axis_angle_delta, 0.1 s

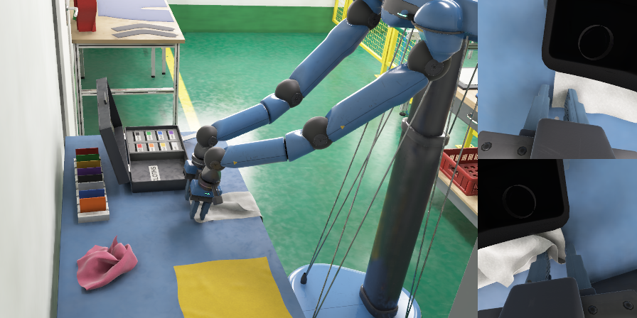R 668 -57 22, 21 9 -97, 98 0 21, 24. L 668 49 21, 21 -8 -97, -98 0 -21, 24. Base. Camera 960 1518 1102, -24 -83 -50, -97 23 8

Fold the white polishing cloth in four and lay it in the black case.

right position: 1.1 0.0 0.2; rotation: 0.01 -1.00 0.00 2.6
left position: 1.1 0.0 0.1; rotation: 0.00 -1.00 0.00 2.5
base: 0.0 0.0 0.0
